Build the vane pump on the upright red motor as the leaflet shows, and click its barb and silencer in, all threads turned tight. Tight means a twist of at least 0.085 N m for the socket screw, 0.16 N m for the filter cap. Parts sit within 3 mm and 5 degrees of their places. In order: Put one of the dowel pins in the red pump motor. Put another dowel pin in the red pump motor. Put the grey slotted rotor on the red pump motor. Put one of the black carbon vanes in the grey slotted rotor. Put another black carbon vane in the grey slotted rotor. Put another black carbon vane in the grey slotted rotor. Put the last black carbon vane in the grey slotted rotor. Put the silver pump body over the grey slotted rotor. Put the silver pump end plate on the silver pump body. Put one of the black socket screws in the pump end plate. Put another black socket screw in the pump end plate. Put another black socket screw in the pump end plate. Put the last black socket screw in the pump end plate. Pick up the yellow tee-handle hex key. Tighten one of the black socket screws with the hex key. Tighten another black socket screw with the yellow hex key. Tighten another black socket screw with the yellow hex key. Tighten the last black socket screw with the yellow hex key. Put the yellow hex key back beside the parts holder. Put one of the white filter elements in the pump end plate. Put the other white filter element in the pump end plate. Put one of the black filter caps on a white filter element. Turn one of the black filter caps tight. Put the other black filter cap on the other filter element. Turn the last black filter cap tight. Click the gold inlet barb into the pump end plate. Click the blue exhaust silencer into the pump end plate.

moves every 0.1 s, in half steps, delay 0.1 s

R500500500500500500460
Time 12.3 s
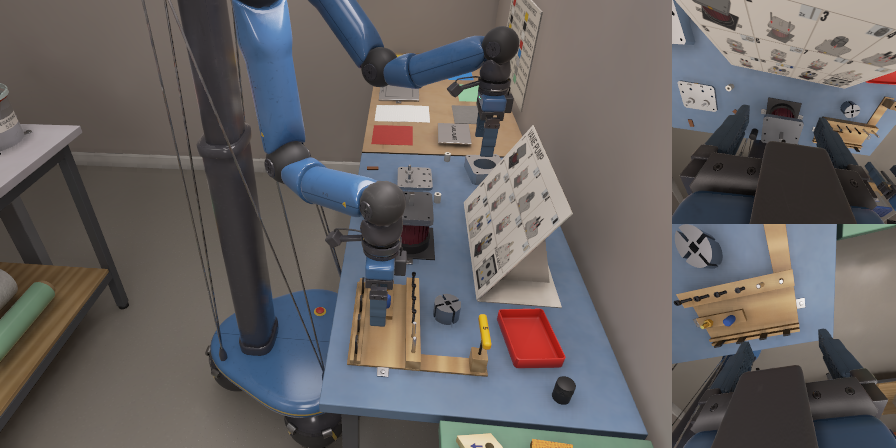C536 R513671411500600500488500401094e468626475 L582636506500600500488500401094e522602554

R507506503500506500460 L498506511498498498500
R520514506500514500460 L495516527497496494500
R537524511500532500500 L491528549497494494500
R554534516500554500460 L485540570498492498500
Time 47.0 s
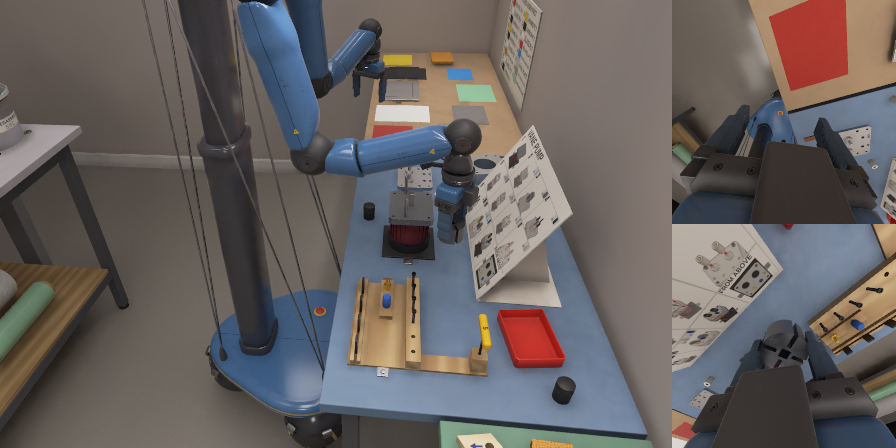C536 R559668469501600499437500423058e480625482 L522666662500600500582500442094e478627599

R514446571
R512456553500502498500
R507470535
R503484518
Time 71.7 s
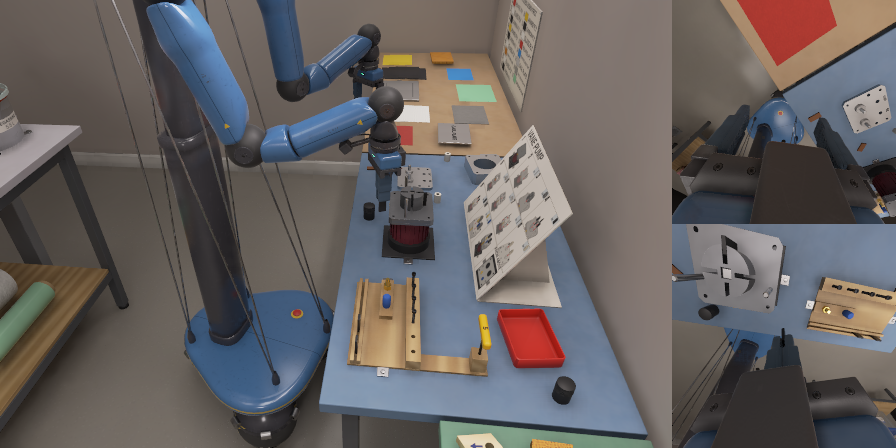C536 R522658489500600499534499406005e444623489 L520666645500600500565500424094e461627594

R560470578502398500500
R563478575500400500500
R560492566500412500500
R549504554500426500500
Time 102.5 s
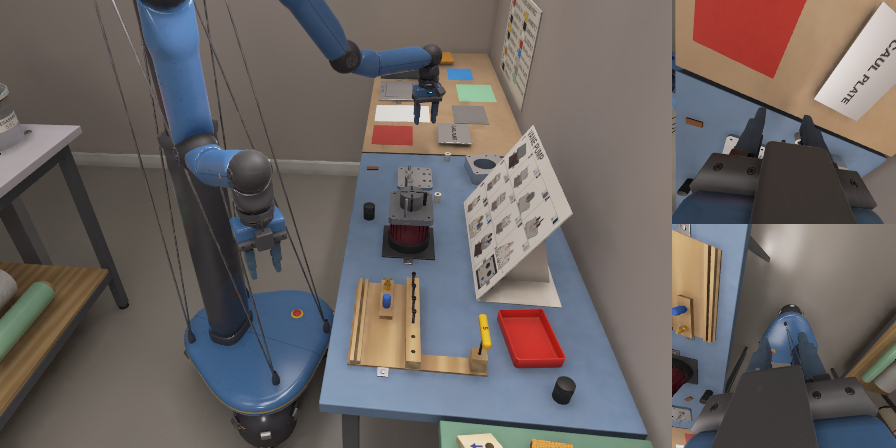C536 R454664427501600501407501463040e414627492 L571683646500600500599500514050e500612611

R418504434498526502500
R418506434498524502500
R423504437498520502500
R428504445498516502500
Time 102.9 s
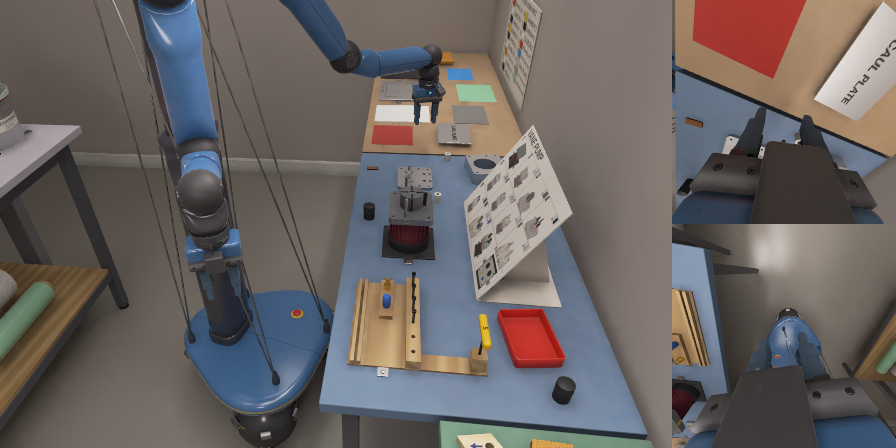C536 R436665413501600501402501481040e416627488 L571683646500600500599500514050e500613611

R445504458498510502500
R464502472500506502500
R483500485
R495500495 L500500500
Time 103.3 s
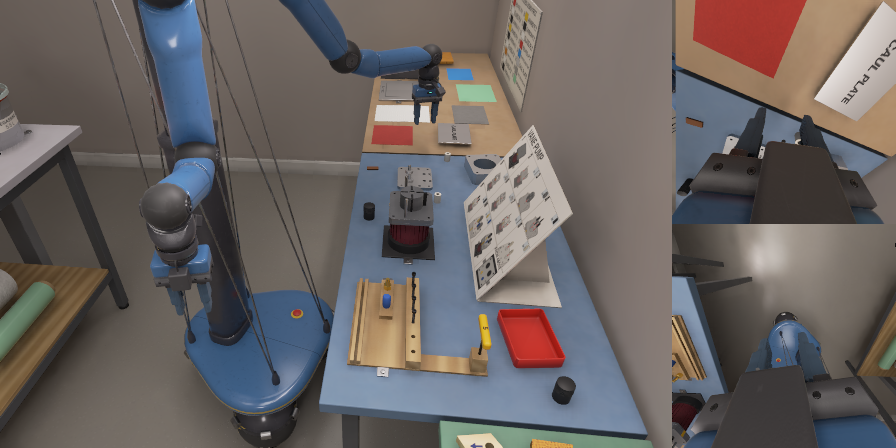C536 R426666405500600501401500489040e417627482 L571683646500600500599500514050e500613611

R500498498498500500500
hold
hold
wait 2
L498500500
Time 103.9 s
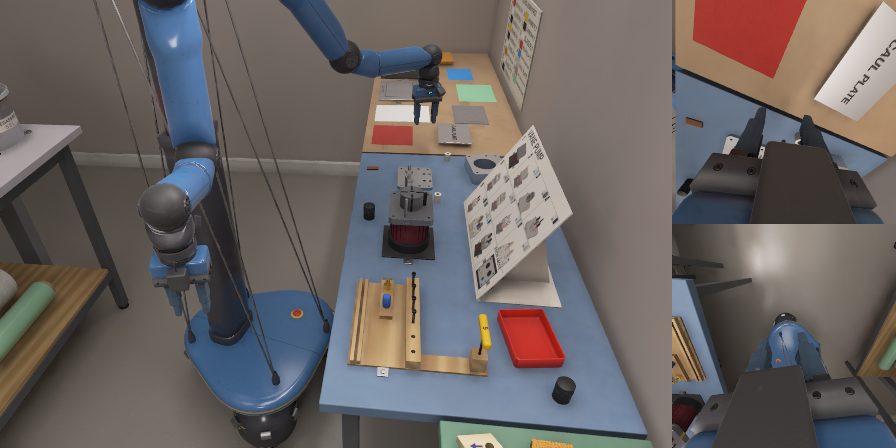C536 R425666405500600500401500488040e417627482 L571683646500600500599500514050e500613611

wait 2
R500500500 L500498500
hold
B501500498
B506503491
B514506482
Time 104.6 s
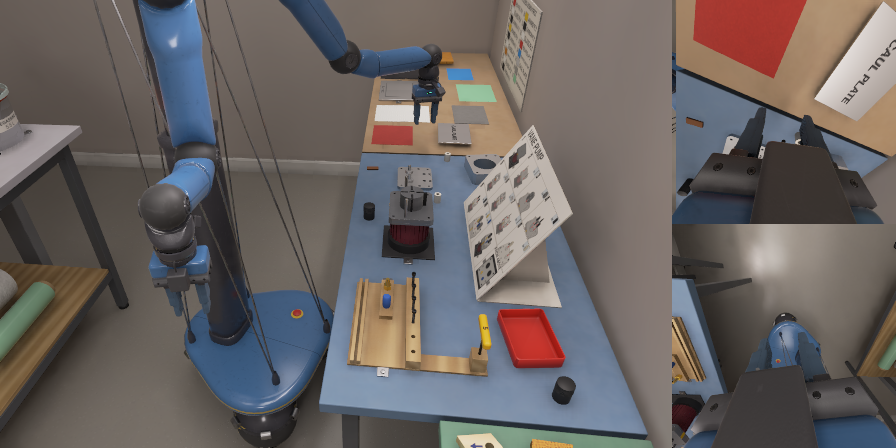C536 R425666405500600500401500489040e417627482 L571683646500600500599500513050e500613611

B522509474
B528510468
B532512463
B534512459
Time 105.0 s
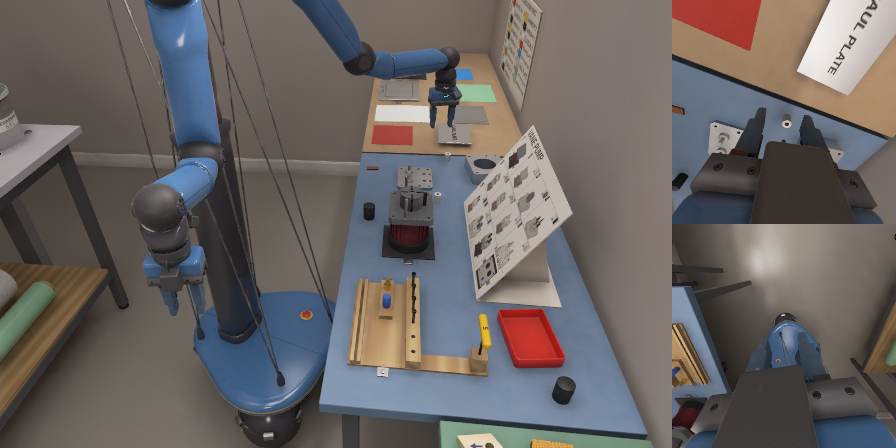C536 R423666405500600500400500496040e421627482 L587683634500600500600500506050e514613605

B534512458
B532512460
B529511464
B524509470
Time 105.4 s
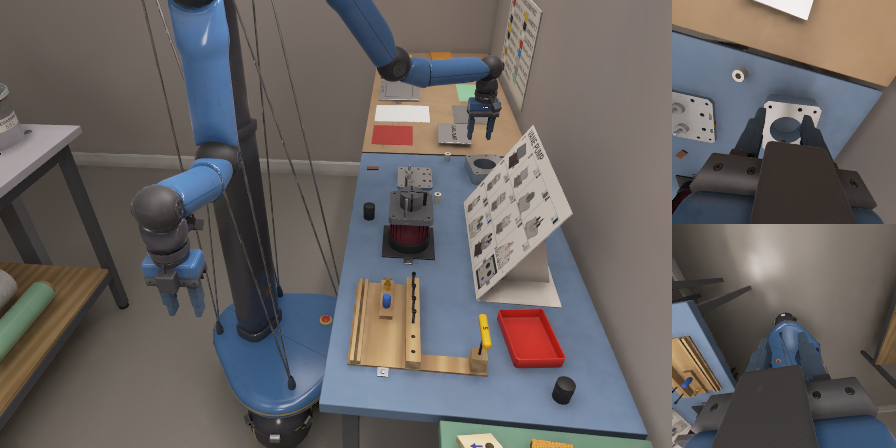C536 R422666404500600500400500509040e429627481 L614683610499600500600501493050e537613591

B518507477
B511505485
B505502494
hold
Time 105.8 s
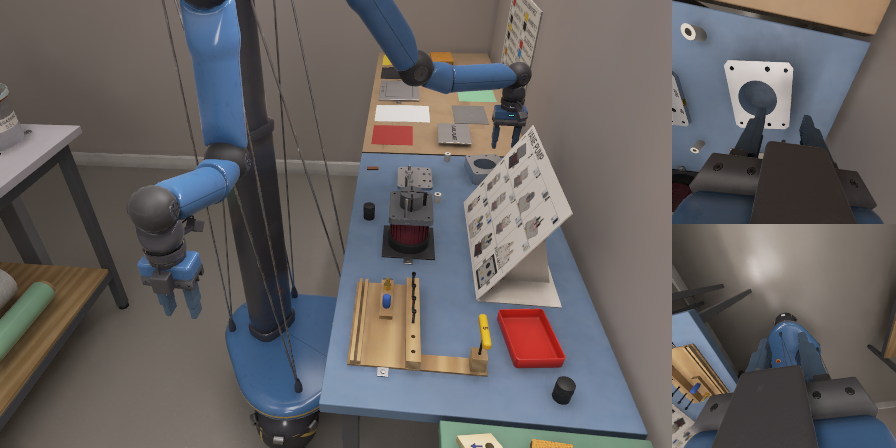C536 R421666403500600500401500516040e433627480 L627684595499600500599501486050e549613582

hold
hold
hold
hold
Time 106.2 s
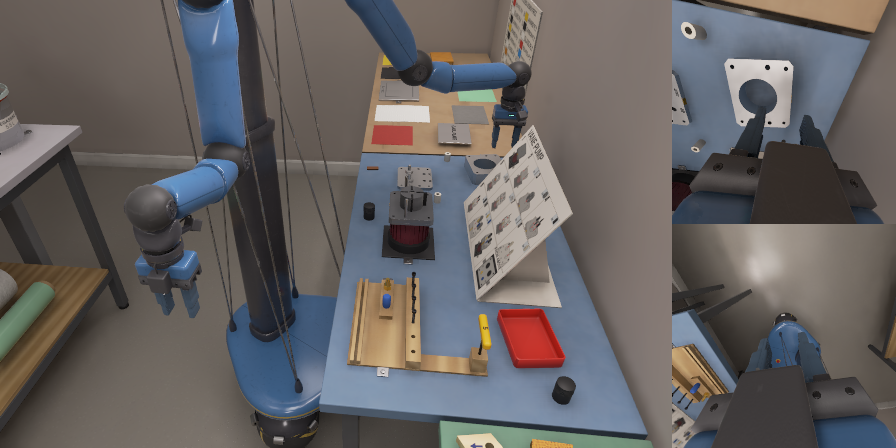C536 R420666404500600500401500516040e433627480 L626683596500600500599500486050e549613582

L503516504500490500500
L500528508500480500500
L498526511500478500500
L500520508500482500500
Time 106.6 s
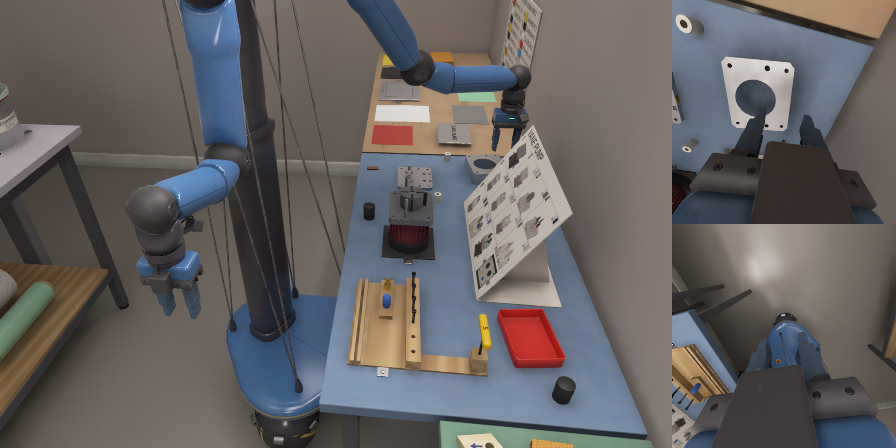C536 R421666403500600500401500516040e434627480 L627687596499600500600501493050e550612582

L499512504500490500500
L500506502
hold
hold
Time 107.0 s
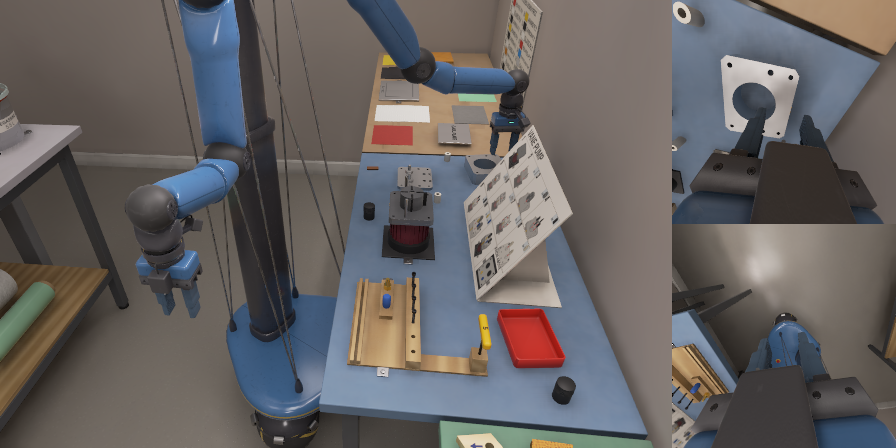C536 R421666404500600500401500516040e434627480 L627690597499600500600501502050e551611583

hold
hold
L496510499
L495522497
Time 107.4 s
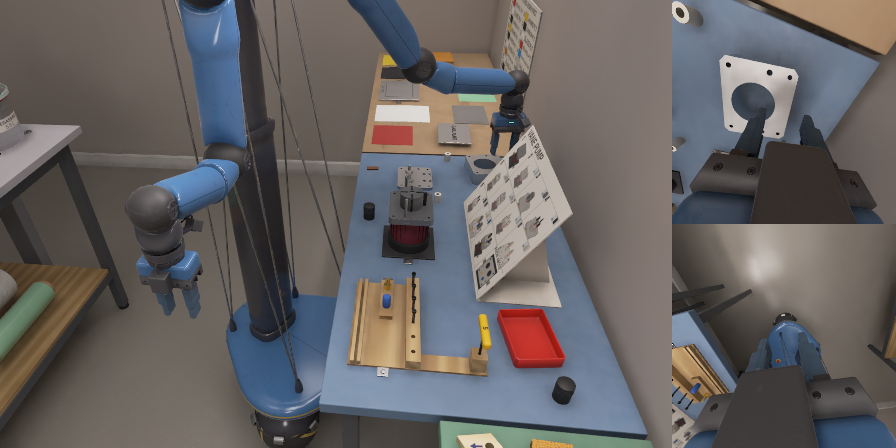C536 R421666404500600500401500516040e434627480 L627690597499600500600501502050e551611583

L495536497500502500500
L497542496
L498538498
L500526500
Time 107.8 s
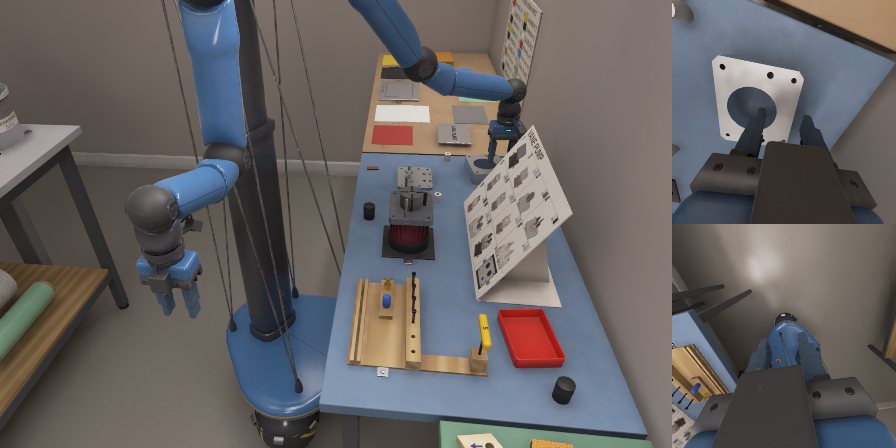C536 R421666404500600500401500516040e434627480 L626697597499600500600501501050e553610583

L500514500
hold
hold
L500498500500500498460
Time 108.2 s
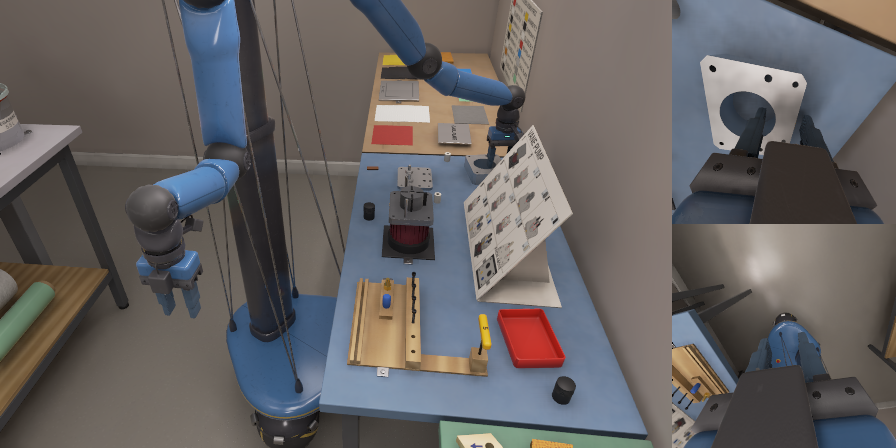C536 R421666404500600500401500516040e434627480 L626701597499600500600501501050e555608583

L500500500500500498460
L500500500500500500460
L500500500500500500460
hold
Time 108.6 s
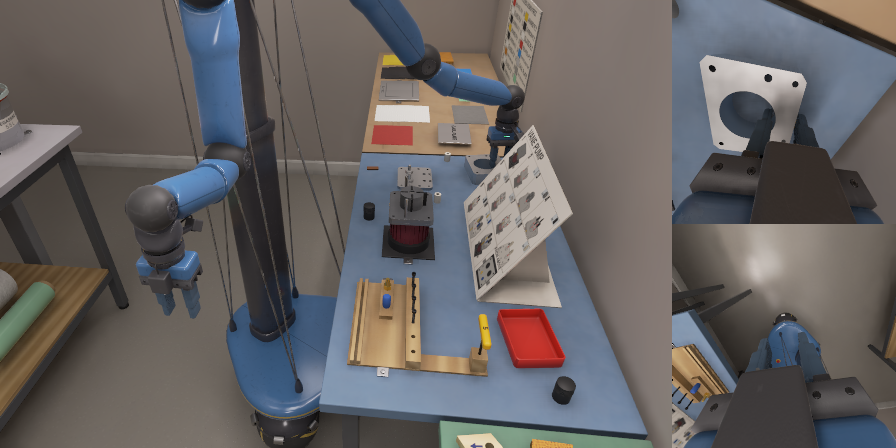C536 R421666404500600500401500516040e434627480 L626701597500600500600500501029e555609583

hold
hold
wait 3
L498484500500500500500
L496470499500504500500
